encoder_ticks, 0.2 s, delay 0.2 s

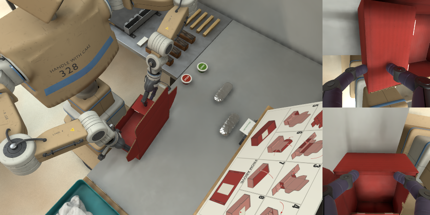R joints 96 22 -100 99 -69 8 -18, 381 -113 96, -4 23 -97, -100 -10 1, 60, tips 0 -38 146, 0 38 146. L joints 99 30 -108 119 -57 -1 -84, 329 118 88, 1 -31 -95, 14 -94 31, 31, tips 0 25 145, 0 -22 144. Torso joints 472. Base. Camera 736 -281 1070, -30 37 -88, 77 63 -1
3140,2303,915,3175,1264,2135,1845,60,0,-38,146,0,38,146,3179,2386,820,3405,1405,2033,1097,31,0,25,145,0,-22,144,472,0,0,2048

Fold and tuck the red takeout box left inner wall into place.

3127,2302,906,3185,1274,2106,1845,61,0,-38,146,0,38,149,3177,2254,792,3325,1331,2046,1151,38,0,28,146,0,-27,147,472,0,0,2048
